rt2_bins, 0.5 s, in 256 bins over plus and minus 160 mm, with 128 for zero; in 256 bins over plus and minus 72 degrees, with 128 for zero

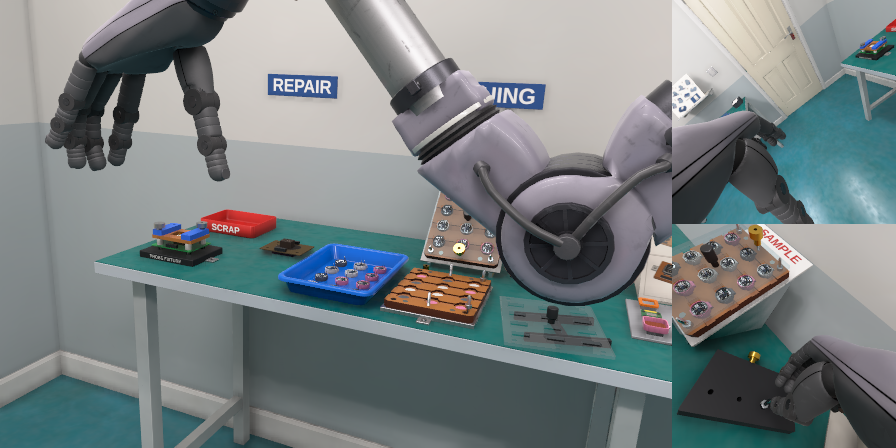R 247 -635 70, 4 -10 -99, 35 -93 11, 14, tips 15 33 124, 22 61 125, 5 61 125, -11 40 66, -27 38 59. L 579 259 348, 0 0 -100, -100 0 0, 96, tips 15 12 123, 26 -105 124, 5 -106 125, -16 -106 122, -40 -102 103. Base. Camera 254 633 421, 38 -89 -25, -91 -41 4

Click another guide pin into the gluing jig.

0 129 130 114 128 128 128 218 128 128 128 128 128 128 128 128 128 128 128 128 128 128 128 128 128 128 128 128 128 0 128 128 128 128 128 128 128 128 128 128 128 128 128 128 128 128 128 128
